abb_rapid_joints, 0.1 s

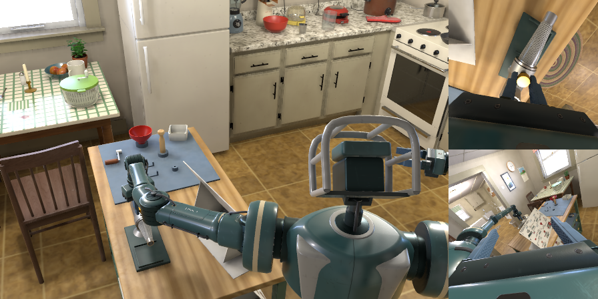R joints 38 36 8 123 -69 77 0, 386 -158 529, 24 97 -7, 93 -25 -28, 110. L joints 68 76 -72 48 -91 83 -163, 389 690 183, 0 0 -100, -72 69 0, 24. Torso joints 480. Base. Camera -773 149 1248, 83 16 -54, 19 -98 0
T_ROB_R: MoveAbsJ [38.3,36.4,8.5,122.6,-69.2,76.7,-0.2], vmax, fine, tool0;
T_ROB_R: g_MoveTo 110.0;
T_ROB_L: MoveAbsJ [68.0,76.2,-72.5,47.8,-91.2,83.4,-163.1], vmax, fine, tool0;
T_ROB_L: g_MoveTo 24.2;
Set_torso [479.6];
Set_base [0.0,0.0,0.0];

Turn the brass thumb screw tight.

T_ROB_R: MoveAbsJ [38.3,36.4,8.4,122.7,-69.3,76.7,-0.2], vmax, fine, tool0;
T_ROB_L: MoveAbsJ [67.8,76.3,-72.3,48.1,-90.5,83.2,-162.9], vmax, fine, tool0;
T_ROB_L: g_MoveTo 36.2;
Set_base [0.0,0.1,0.0];
